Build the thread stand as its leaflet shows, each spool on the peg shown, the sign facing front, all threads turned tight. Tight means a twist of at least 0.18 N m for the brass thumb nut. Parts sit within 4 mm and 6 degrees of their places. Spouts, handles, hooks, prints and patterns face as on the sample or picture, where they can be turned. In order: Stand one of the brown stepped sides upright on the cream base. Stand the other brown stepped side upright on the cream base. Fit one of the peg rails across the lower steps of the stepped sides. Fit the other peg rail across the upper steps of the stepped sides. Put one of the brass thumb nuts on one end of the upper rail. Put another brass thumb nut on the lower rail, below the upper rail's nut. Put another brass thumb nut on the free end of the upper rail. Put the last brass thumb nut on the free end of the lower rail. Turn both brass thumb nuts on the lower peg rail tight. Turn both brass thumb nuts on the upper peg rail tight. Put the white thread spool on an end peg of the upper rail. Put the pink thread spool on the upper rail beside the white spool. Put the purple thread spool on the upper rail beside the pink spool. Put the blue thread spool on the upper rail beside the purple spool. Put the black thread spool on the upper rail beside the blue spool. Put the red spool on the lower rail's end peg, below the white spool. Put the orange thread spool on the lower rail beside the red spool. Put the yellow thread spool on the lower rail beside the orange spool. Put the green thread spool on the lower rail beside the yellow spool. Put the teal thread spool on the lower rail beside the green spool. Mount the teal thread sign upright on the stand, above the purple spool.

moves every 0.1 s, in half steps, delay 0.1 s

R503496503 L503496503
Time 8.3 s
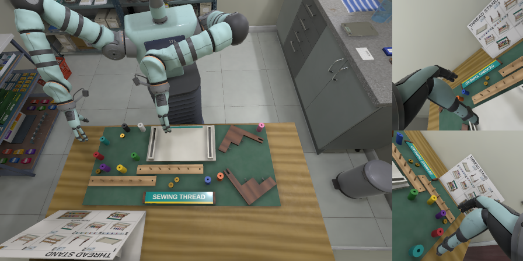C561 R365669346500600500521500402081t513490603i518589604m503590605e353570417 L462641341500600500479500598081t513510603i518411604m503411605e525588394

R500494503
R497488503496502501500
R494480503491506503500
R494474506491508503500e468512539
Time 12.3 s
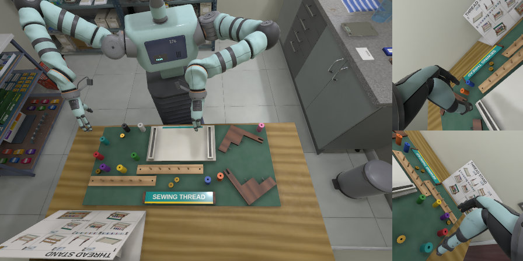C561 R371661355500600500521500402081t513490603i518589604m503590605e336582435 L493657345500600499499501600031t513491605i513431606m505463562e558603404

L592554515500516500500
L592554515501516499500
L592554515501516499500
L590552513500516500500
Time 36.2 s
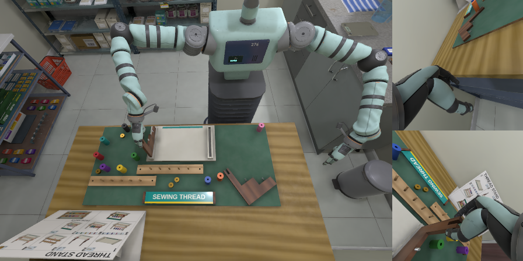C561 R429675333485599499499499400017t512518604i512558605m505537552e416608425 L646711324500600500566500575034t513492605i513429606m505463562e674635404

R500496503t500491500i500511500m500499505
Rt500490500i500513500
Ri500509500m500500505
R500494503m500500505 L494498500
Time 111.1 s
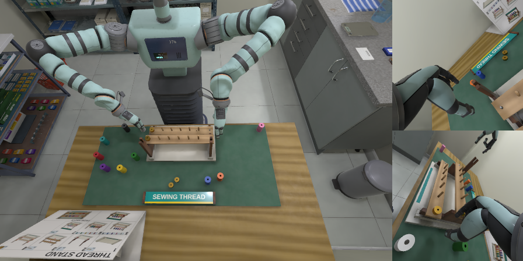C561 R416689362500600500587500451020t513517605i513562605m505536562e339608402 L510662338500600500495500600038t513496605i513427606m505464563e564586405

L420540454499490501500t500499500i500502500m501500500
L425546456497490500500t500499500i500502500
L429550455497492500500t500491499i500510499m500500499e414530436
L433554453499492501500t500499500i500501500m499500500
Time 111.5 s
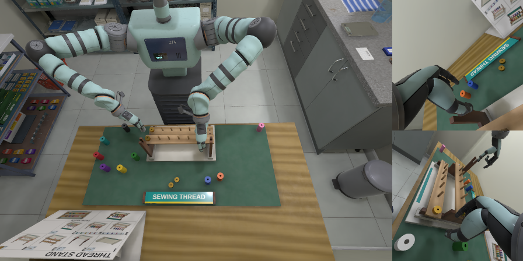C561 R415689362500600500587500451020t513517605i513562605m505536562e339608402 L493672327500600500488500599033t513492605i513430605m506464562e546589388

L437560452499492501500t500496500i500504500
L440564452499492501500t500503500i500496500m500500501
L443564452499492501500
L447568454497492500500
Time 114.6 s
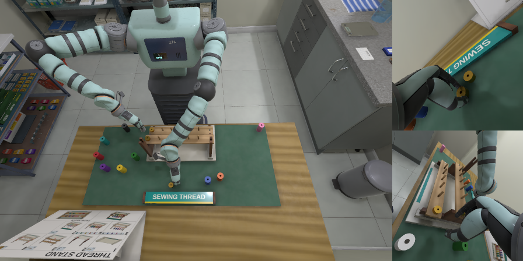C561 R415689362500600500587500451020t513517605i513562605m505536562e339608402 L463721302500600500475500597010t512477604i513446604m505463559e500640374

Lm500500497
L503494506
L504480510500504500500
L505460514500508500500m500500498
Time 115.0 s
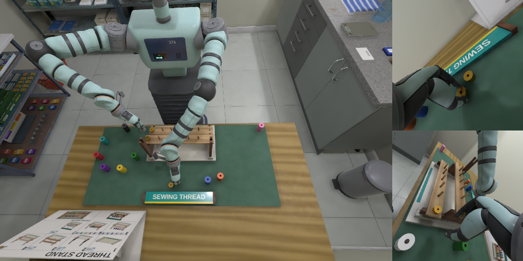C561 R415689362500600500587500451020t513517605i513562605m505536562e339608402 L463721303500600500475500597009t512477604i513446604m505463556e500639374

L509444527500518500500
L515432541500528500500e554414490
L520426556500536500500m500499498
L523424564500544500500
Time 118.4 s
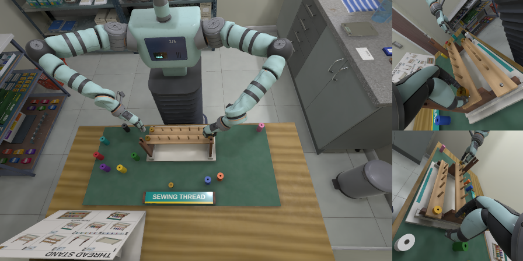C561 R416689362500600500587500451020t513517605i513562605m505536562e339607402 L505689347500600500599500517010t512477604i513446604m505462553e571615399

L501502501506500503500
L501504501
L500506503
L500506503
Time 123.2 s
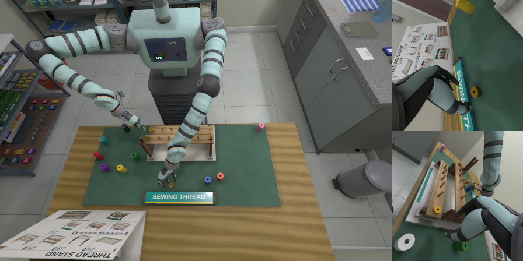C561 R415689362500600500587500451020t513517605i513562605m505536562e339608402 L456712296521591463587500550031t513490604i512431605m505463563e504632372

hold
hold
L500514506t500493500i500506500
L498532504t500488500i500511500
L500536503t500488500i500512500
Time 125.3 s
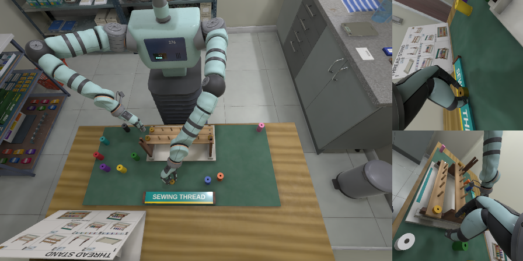C561 R415689362500600500587500451020t513517605i513562605m505536562e339607402 L460709299520591463588500548010t513478604i513447605m506463555e511628372

L560418548500508500500m500499498
L561426555501508501500
L561434564501510501500
L561444572501512499500
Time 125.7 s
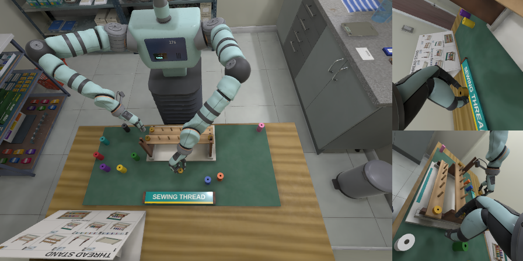C561 R415689362500600500587500451020t513517605i513562605m505536562e339607402 L472692308518590461590501543010t513478604i513447605m506462553e532612375

L560454581501512499500
L557462586503512500500
L555472589503512500500
L553480593501512499500
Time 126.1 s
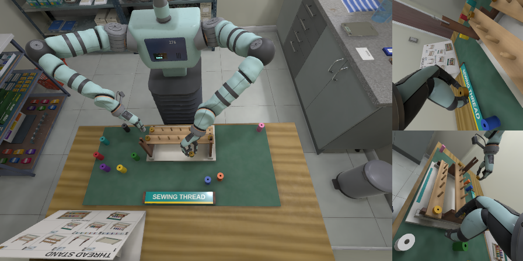C561 R415689362500600500587500451020t513517605i513562605m505536562e339608402 L485682324514590460594501535011t513478604i513447605m506462552e551602385

L550486596500512500500
L546494597500512500500
L546506597501512499500
L545520593503512500500
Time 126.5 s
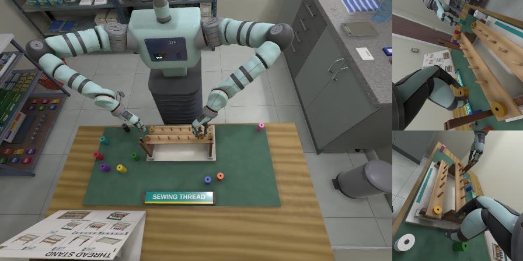C561 R416689362500600500587500451020t513517605i513562605m505536562e339608402 L496679345511590458596501526011t513478604i513447605m506462552e568601399

L541540583503512500500
L534560570501510499500
L520568547501506499500
L509566524
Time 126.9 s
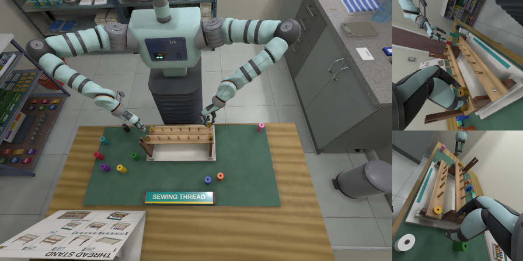C561 R416689362500600500587500451020t513517605i513562605m505536562e339608402 L504688363507591458598501518011t513478604i513447605m506462552e578607411

L504550510
L500532506500502500500
L498516504
hold
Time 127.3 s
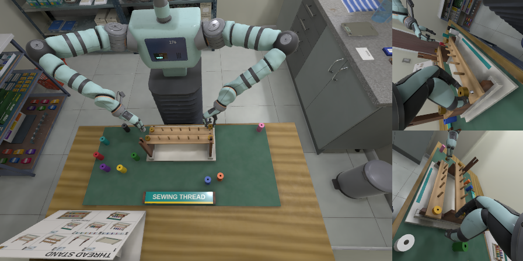C561 R416689361500600500587500451020t513517605i513562605m505536562e339608402 L506700366507591459599500517011t513478604i513447605m506462552e580617411

hold
hold
hold
hold
L499496499
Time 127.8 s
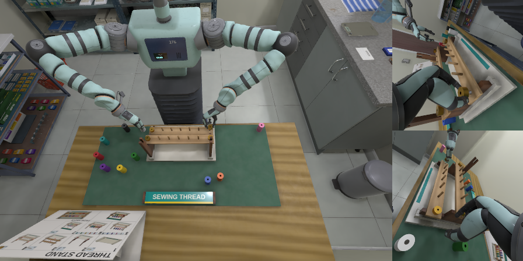C561 R416689362500600500587500451020t513517605i513562605m505536562e339608402 L506700366507591459599500517011t513478604i513447605m506462552e580617411

hold
L497498500
hold
hold
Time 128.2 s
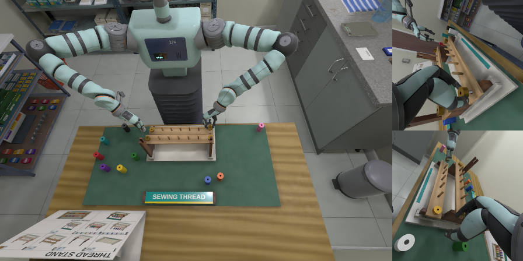C561 R416689362500600500587500451020t513517605i513562605m505536562e339608402 L505700365507591459599500517011t513478604i513447605m506462552e580617410

hold
L500498503
L500502506
L498504504
L499504501
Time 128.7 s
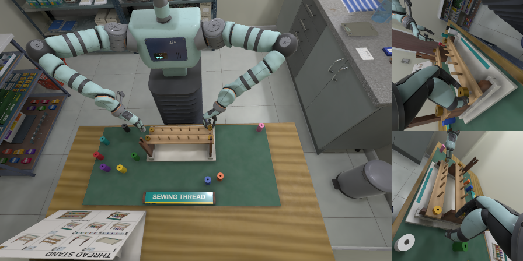C561 R416689362500600500587500451020t513517605i513562605m505536562e339608402 L505701365507591459599500517011t513478604i513447605m506462552e580618410

L499504501
L500506503
L501506501
L501504501
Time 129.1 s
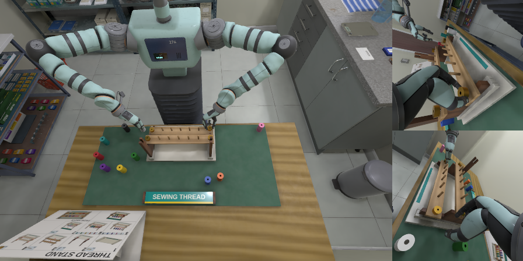C561 R416689362500600500587500451020t513517605i513562605m505536562e339608402 L505703365507591459599500517011t513478604i513447605m506462552e580620410

L500502503
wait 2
Lt501486496i502513496
Lt501495499i501505499
L500496503t500501500i500499500
L500494503t500501500i500499500
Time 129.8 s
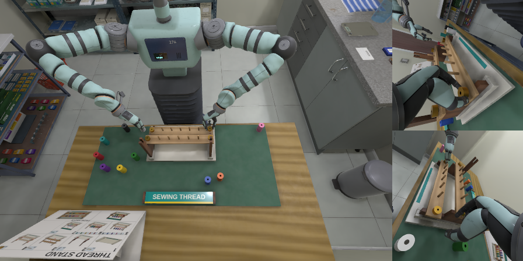C561 R416689362500600500587500451020t513517605i513562605m505536562e339608402 L505704365507591459599500517011t513478604i513446605m506462552e580620409

Lt500502500i500499500
Lt500502500i500498500
Lt500505500i500494500m500500501
Li500494500m500501504
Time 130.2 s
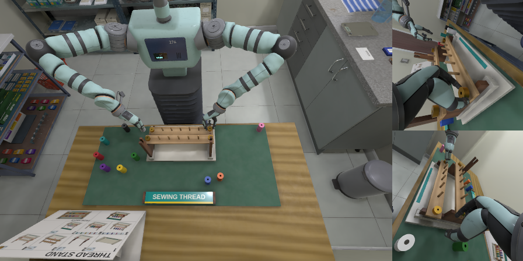C561 R416689362500600500587500451020t513517605i513562605m505536562e339608402 L505703365507591459599500517015t513480604i513444605m506462552e580620410

Lt500503500m500502506
R500496503500498500500t500503500i500498500 L499496501500498500500t500496500i500504500m500501509
R503490503497490500500t500509500i500493500 L499486501500490500500t500490500i500511500
R506484503494480497500t500512500i500489500 L499474501500482500500t500496500i500504500
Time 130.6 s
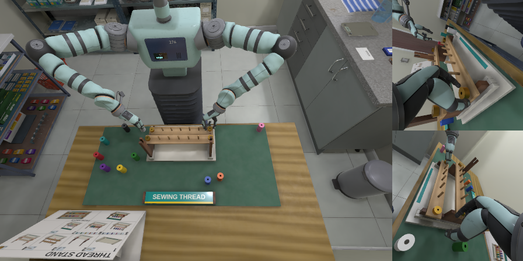C561 R416688362500600499588500452018t513518605i513562605m505536562e339607402 L505703365507591459598500518017t513482604i513441605m506464560e580620410

R508486503492468494500t500505500i500489500 L499474501500468500500t500492499i501507498m499500500e500502500
R510494504489458494500t500504500i500496500 L497478500499456499500t501485496i502513495m500500497
R513500505487450495500t500501500i500499500 L496482498499450499500t502480494i503518493
R514504503485444495500t501507498i501496498m500500499 L496486498500446500500t500501501i500499502m500500501
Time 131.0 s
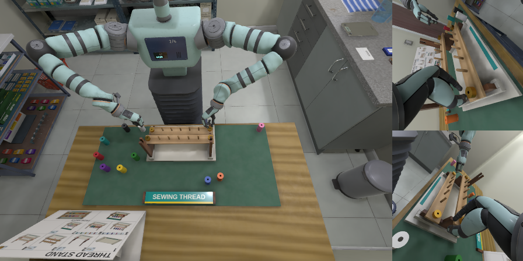C561 R418687362504600493597494477005t513526605i513552605m505536562e339608402 L506698365519591462590500544000t513469602i514454603m505463560e580621410

R514506503485442493500t500502500i500498500m500501500 L496486498500442500500t499506503
R514506503486444494500t500505499i500496499 L497488500499442499500t500505502i499495502m500500501
R514506503486444494500t500509497i501491497m500500498 L499490499499444499500t500502501i500498501m500500501e464524451
R514508506485444493500t500499501i500500501m500499500 L499492499499446499500t500497499i500504499e456522448
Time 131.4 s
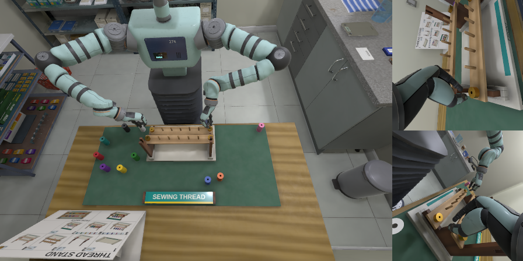C561 R421688362513598486597490521000t513530604i513549604m505537562e338619400 L505696365532591474563500578002t513471604i514451605m505463561e576627403

R514508506483444494500t500502499i500499500 L499496499499450499500t501490497i502510497m500500498e457520452
R514508506485444495500t501507497i501494498m500500498 L499500499499458499500t500498500i500502500m500500501
R513508507486444494500t500497501i500503501m500501501 L500508500499470499500t499503501i499496501
R512510510486444494500e526522475 L501514501499482499500t499505502
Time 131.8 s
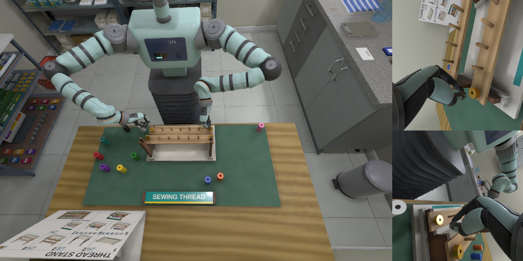C561 R425691363525595483578490561000t513535602i514544604m506536561e342627396 L505696364540591486532500595000t513467603i514455604m505464561e567632393

R512512510485444495500m500500502e527514474 L500510503500490500500
R511512512485446495500
R510514510487452495500
R508516509489458497500
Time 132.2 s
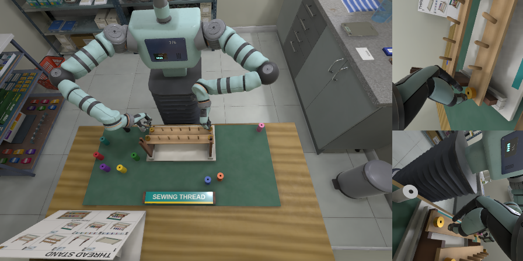C561 R427694365536592486546496589001t513529605i514550605m506537563e347632391 L505698365540591489526500597002t512471605i513451605m505464563e565635391

R505518509492470497500
R504518507496482498500
R501510504497492500500
hold
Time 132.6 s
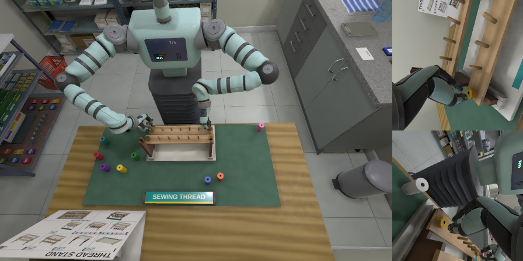C561 R429698366541591489526500596001t513529605i514550606m506537563e351636388 L505698365541591489526500597002t512471605i513451605m505464563e565634391

R500496503500500500500
hold
hold
Le510534516
Le518572533
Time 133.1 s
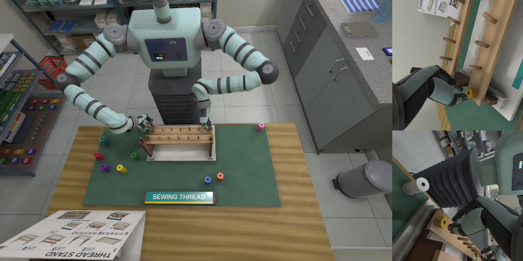C561 R429698366541591489526500597001t513529605i514550606m506537563e352636388 L505698365541591489526500596002t512471605i513451605m505464563e565634391

R500498503 Le516586540
Le510588543
Le502590545
Le492592549
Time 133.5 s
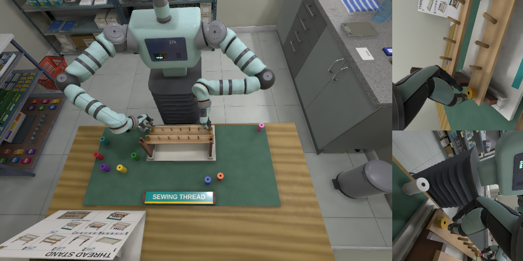C561 R429698366541591489526500596001t513529605i514550606m506537563e352636388 L505698365540591489526500597002t512471605i513451605m505464563e568652399

Le483594552
Le472594555
Le465588553
Le474556536
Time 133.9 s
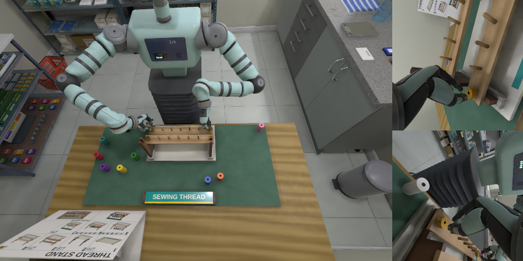C561 R429698366541591489526500596001t513529605i514550606m506537563e352636388 L505698365540591490526500597002t512471605i513451605m505464563e564672410

L500498503
hold
hold
hold
hold
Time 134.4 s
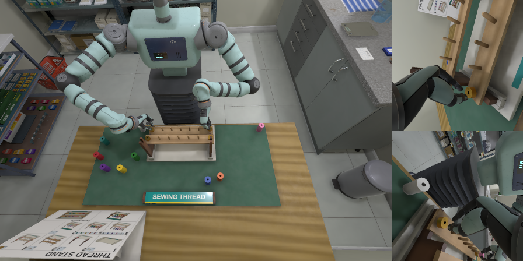C561 R429698366541591489526500596001t513529605i514550606m506537563e352636388 L505698365541591489526500597002t512471605i513451605m505464563e561679415

Re500530506
Re495552513
Re500556514
Re503556514
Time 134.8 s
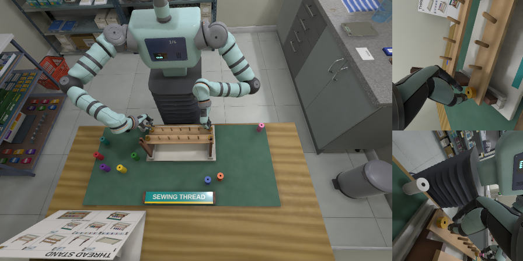C561 R429698366541591489526500596001t513529605i514550606m506537563e351642389 L505699365541591489526500597002t512471605i513451605m505464563e561679415

Re505542511
L501498501
hold
hold
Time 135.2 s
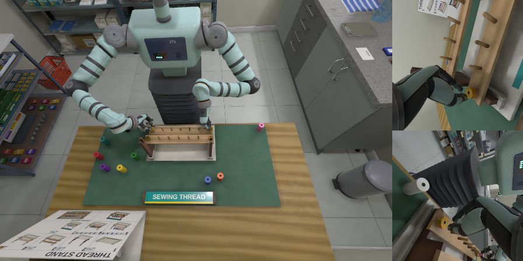C561 R429698366541591489526500596001t513529605i514550606m506537563e351650392 L505698365541591489526500597002t512471605i513451605m505464563e561679415

hold
R499508499504500499500 L501508504496500501500
R497518497509504497500 L501518507490504501500
R497516500507522499500 L501516507491522503500
R501510504503544500500 L503508506497546503500
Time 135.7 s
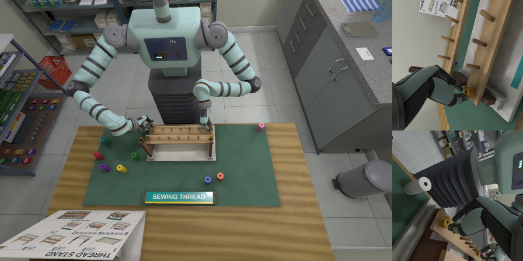C561 R428700365541591491527497596001t513529605i514550606m506537563e352651392 L505701365540590485527504596002t512471605i513451605m505464563e563678417

R501504507500572500500 L504508507501572501500
R503504506499594501500i499500500 L507508507503594500500
R504504504499604501500 L507510507504608499500
R504504504499604499500 L510510504503608500500t501500500
